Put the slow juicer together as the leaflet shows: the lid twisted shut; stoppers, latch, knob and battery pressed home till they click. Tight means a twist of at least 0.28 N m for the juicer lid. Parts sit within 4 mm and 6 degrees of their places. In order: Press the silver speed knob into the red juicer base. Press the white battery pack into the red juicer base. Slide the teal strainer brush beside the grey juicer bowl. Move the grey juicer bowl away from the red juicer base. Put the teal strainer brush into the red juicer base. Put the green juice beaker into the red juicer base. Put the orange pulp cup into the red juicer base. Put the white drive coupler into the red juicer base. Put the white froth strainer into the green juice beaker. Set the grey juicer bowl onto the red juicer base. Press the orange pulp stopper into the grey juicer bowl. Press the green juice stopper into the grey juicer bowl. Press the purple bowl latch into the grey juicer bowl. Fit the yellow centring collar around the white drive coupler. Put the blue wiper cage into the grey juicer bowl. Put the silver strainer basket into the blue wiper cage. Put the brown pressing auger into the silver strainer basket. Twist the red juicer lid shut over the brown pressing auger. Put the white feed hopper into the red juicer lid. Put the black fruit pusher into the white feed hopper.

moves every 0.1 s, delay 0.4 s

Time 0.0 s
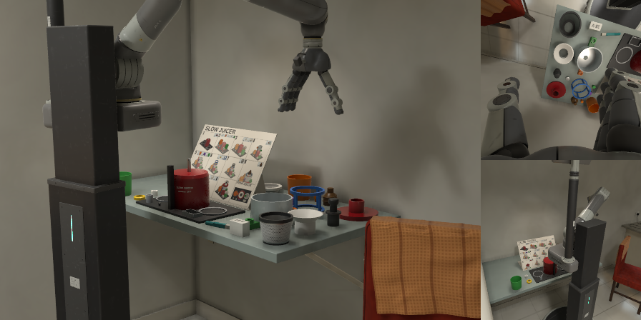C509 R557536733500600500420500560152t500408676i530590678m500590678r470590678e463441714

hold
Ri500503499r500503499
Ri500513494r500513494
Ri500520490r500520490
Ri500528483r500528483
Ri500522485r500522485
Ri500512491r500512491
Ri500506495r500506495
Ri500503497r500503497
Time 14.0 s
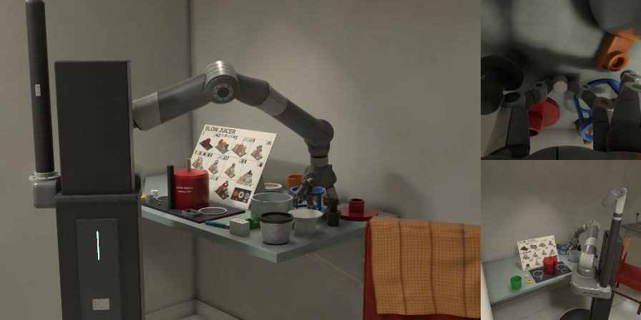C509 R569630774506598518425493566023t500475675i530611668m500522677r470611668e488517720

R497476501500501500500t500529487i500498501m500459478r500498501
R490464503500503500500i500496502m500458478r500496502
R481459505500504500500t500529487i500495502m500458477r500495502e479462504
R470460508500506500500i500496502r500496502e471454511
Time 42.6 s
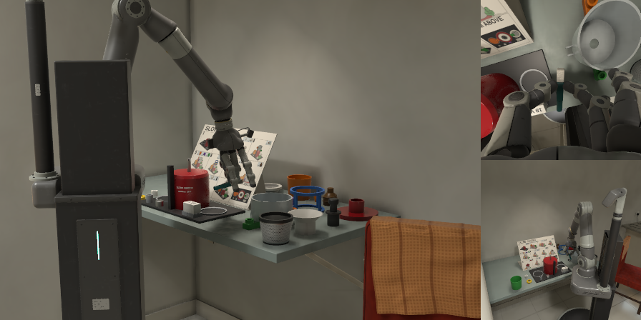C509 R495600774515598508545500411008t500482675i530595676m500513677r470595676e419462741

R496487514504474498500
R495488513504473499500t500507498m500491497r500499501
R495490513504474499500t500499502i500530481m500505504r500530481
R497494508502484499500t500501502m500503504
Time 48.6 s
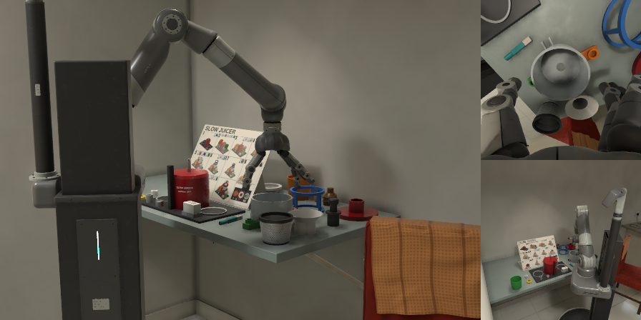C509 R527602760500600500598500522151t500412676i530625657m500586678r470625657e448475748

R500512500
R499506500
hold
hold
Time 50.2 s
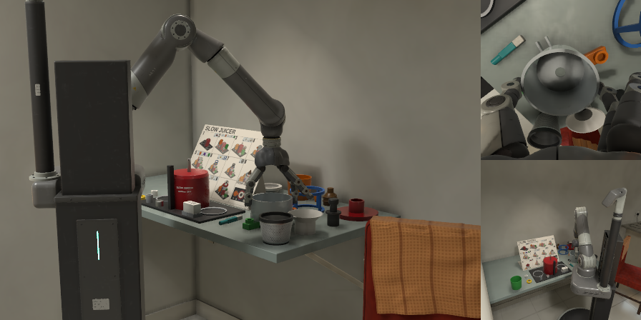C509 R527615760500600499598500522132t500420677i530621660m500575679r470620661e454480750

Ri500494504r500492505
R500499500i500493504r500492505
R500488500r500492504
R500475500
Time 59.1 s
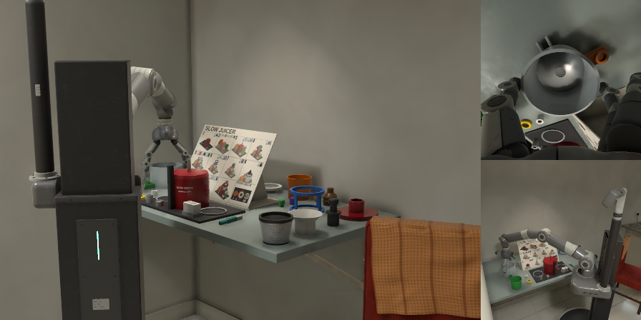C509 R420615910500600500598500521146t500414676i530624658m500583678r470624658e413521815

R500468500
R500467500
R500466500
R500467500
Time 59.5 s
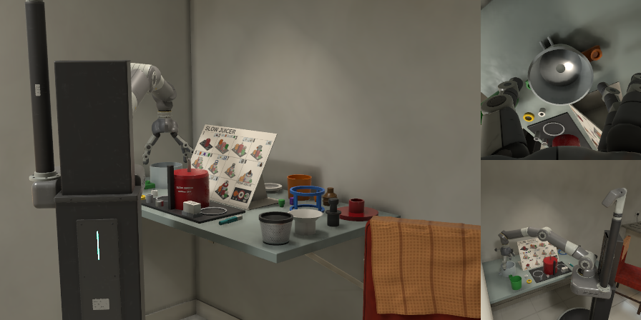C509 R420605910500600500598500521146t500414676i530624657m500583678r470624657e412517814

R500467500
R499467500
R499467499
R500467499
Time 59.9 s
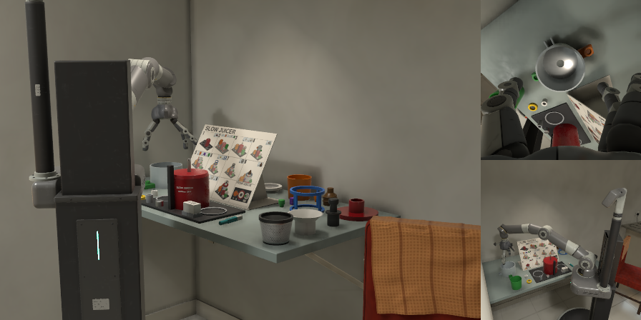C509 R420591910500600500598500521146t500414676i530624657m500583678r470625657e411514812

R502468497500501500500
R504470493499502500500
R508477486499502500500t500508500m500492500
R510489481500503500500t500512500m500488500
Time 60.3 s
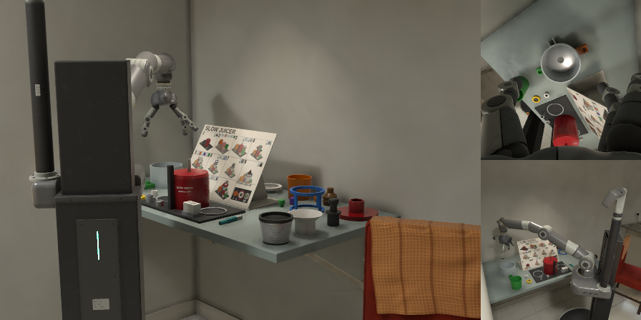C509 R420576910500600500598500521146t500414676i530624657m500583678r470625657e410513812

R512495476500504500500m500488500
R513500473500505500500t500507500m500489500
R514504472500506500500t500505499m500488500
R515504470500506500500t500505499m500488500
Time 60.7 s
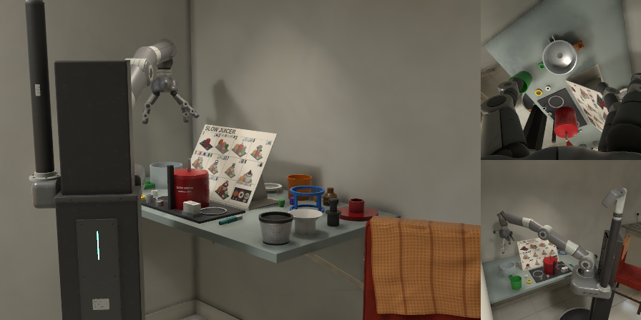C509 R422563908500600500598500519142t500416676i530624657m500582678r470625657e410511811

R515504470500505500500t500507499m500488500
R515505471499505500500t500508500m500488500
R515505471499506500500t500509500m500488500
R516505471500506500500t500509500m500488500e505482477
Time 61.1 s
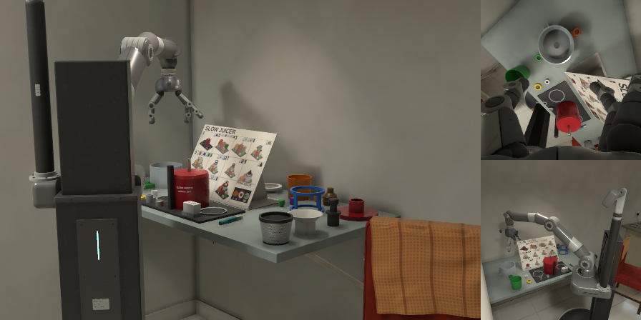C509 R428563896500600500599500512116t500427677i530624657m500566678r470625657e412493798

R515505471500505500500t500510500m500488500e505483477
R515505471499505500500t500510500m500488500e503485479
R514505471499506500500t500510500m500488500
R515505470500506499500t500509500m500488500
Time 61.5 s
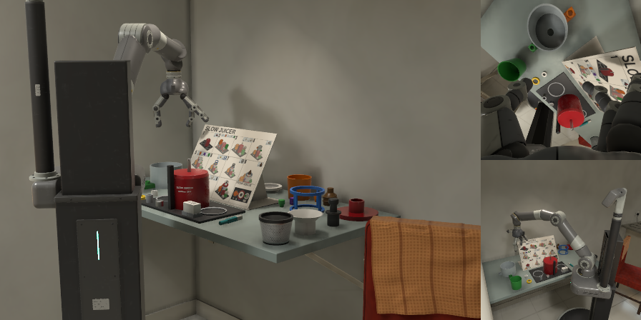C509 R435565883500600500600500503093t500435676i530624657m500551678r470625657e414483787

R515505470500505500500t500511500m500488500
R515506471499505500500t500512500m500495500
R516507472499506500500t500512500m500495500
R515507471500506500500t500512500
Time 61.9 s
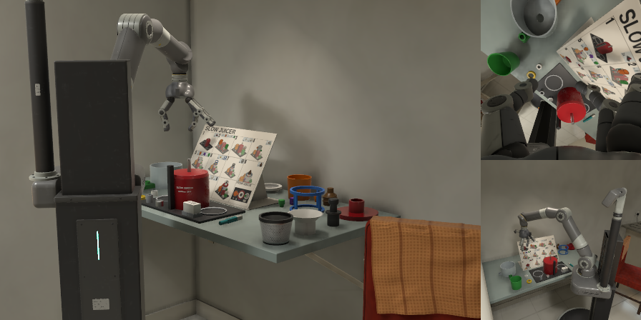C509 R442568870500600500600500494068t500445676i530624657m500537678r470625657e416476778

R515507471500505500500t500512500
R515507471499505500500t500512500
R515508472499506500500t500505498i500499500m500491497r500498502
R514508472500506500500t500503500i500500499m500499500r500501500
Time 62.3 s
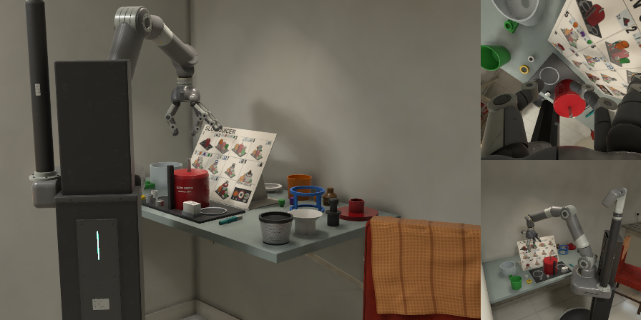C509 R449571857500600500599500486046t500458676i530624657m500527678r470625657e416471769

R514509471500505500500t500505499i500499500m500493498r500499501
R515509471500505500500t500514496i500496503m500484494r500496503
R515509472500505500500t500501500i500501500m500499500r500500499
R515509472499506499500t500499501m500509502r500504496
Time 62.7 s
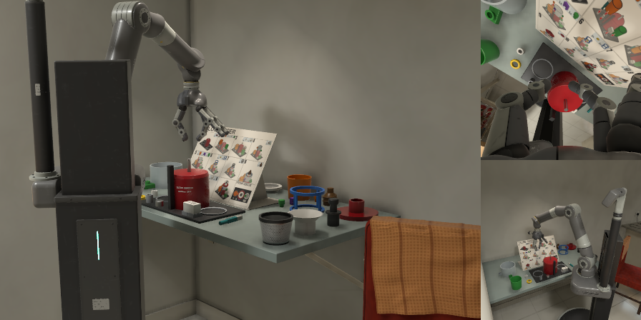C509 R456574845500600500597500478030t500470676i530624658m500523678r470624657e415468762

R514510472499505500500i500503498m500513504r500506495
R514511472500505500500r500503497
R515511472500506500500r500505496
R514511472500505500500r500502498
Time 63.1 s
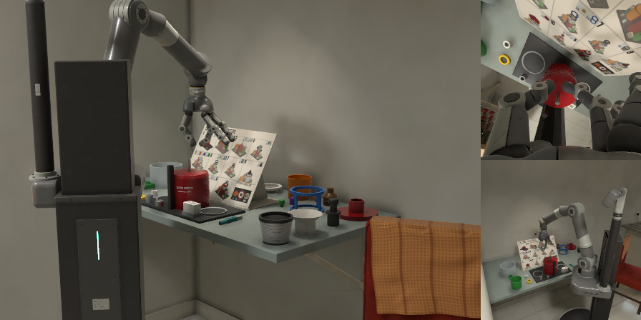C509 R462578832500600501595500470010t500478674i530622659m500512674r470619662e415465756

R515512473500505499500r500502498
R514512472499505500500
R514512472499505500500
R514512473500505500500
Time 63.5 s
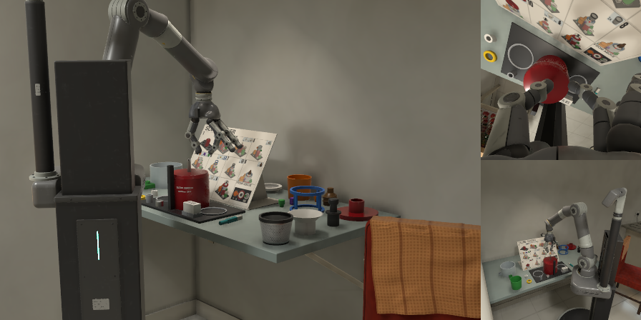C509 R469583819500600500592500462027t500474676i530625657m500524678r470622659e416464752

R514512473500506500500
R514512473500506499500
R514513473500505499500
R514512472500505500500
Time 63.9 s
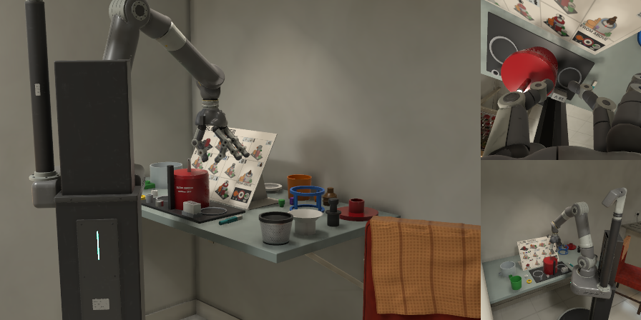C509 R475588807500600500589500455027t500474676i530625657m500524678r470624657e417464750

R514512472499505500500
R514513473499505500500
R514513473500505500500
R515512472500505499500e511503496
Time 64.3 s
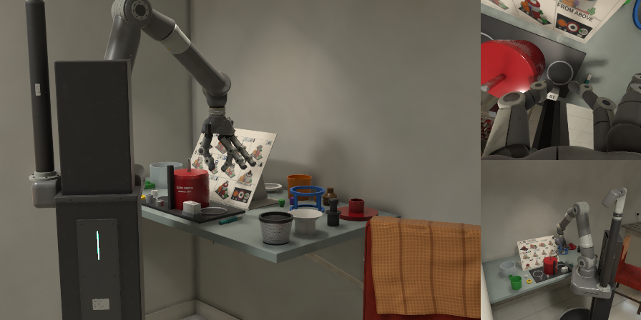C509 R482594795500600500585500447027t500474676i530625657m500524678r470624657e419464748

R514513472500505499500
R513515474500505500500
R511519478500505500500
R509524483500504500500
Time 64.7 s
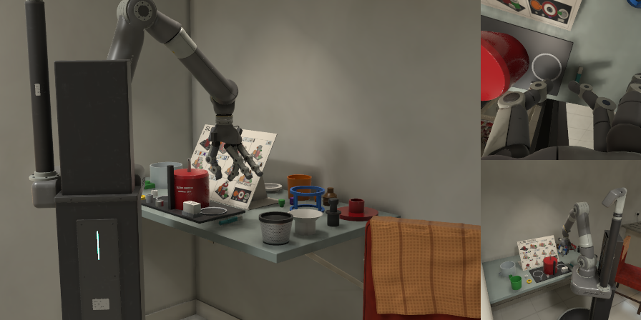C509 R488600783500600500581500441027t500474676i530625657m500524678r470624657e423465748

R507527487
R504526493500501499500
R501523498
R499517500
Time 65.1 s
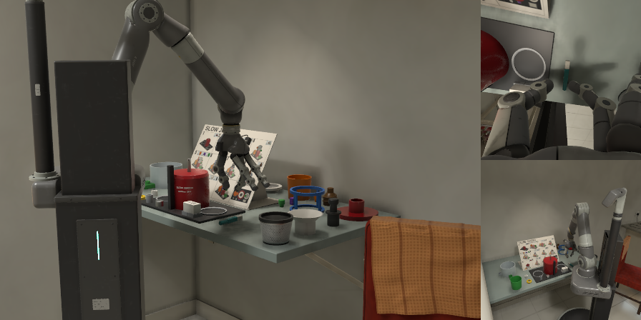C509 R494607772500600500576500435027t500474676i530625657m500524678r470624657e430467748

R499512500
R500506500
hold
hold
